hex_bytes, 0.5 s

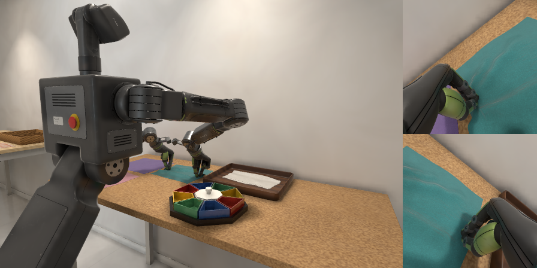R -12 372 1156, -3 100 4, 51 -2 86, 0, tips 15 32 123, 22 41 122, 5 43 122, -10 40 65, -22 39 58. L -176 371 1266, 6 100 -1, -53 3 -85, 0, tips 16 -36 123, 22 -43 123, 6 -46 125, -10 -43 56, -22 -41 51. Base. Camera 386, 0 14 99, 100 -1 0

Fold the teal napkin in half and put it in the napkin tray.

7FB7FF7FB80D7FE802FFF7E876387182F87D84281887A8678017FB8258018008268097FB7DC800800800FFF800800800800800800800800800800800800800800800800800800
